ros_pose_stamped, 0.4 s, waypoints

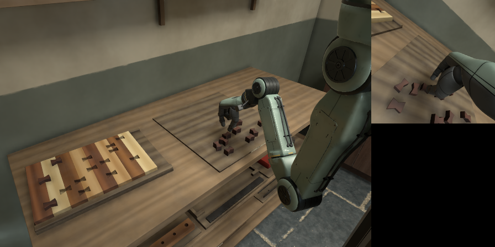R 464 -172 81, 6 0 -100, 97 -25 5, 8, tips 19 37 149, 21 76 150, 8 52 89, -13 48 80. Base. Camera 38 557 649, 56 -61 -56, -74 -67 0
pose: {position: {x: 0.4640, y: -0.1716, z: 0.0808}, orientation: {x: 0.791, y: 0.611, z: 0.023, w: 0.017}}
gripper: {position: 0.0084}
thumb: {thumb_x: 0.0195, thumb_y: 0.0366, thumb_z: 0.1489}
index: {index_x: 0.0208, index_y: 0.0759, index_z: 0.1499}
middle: {middle_x: 0.0083, middle_y: 0.0524, middle_z: 0.0895}
ring: {ring_x: -0.0132, ring_y: 0.0484, ring_z: 0.0798}
base: {forward: 0.0000, left: 0.0000, turn_left: 0.000}

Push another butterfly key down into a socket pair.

pose: {position: {x: 0.4605, y: -0.1791, z: 0.0613}, orientation: {x: 0.789, y: 0.613, z: 0.017, w: 0.021}}
gripper: {position: 0.0088}
thumb: {thumb_x: 0.0196, thumb_y: 0.0367, thumb_z: 0.1489}
index: {index_x: 0.0205, index_y: 0.0762, index_z: 0.1504}
middle: {middle_x: 0.0083, middle_y: 0.0525, middle_z: 0.0896}
ring: {ring_x: -0.0132, ring_y: 0.0482, ring_z: 0.0798}
base: {forward: -0.0002, left: 0.0000, turn_left: 0.000}
